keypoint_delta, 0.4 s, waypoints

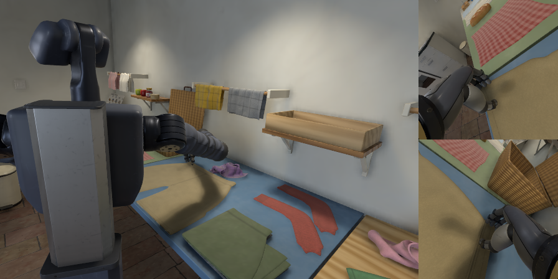R -94 527 1337, 0 100 0, -60 0 80, 42, tips 15 19 124, 21 75 125, 4 75 125, -12 76 122, -28 78 110. L -476 533 1152, 0 100 0, 66 0 -75, 43, tips 15 -18 124, 21 -76 125, 4 -76 125, -12 -76 122, -28 -77 109. Base. Camera 556, 1 27 96, 100 -5 0

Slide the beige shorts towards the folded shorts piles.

R500504500502501496497501504t500500500i500500500m500500500r500500500l500500500 L499507500498500504504500497t500500500i500500500m500500500r500500500 B500500500
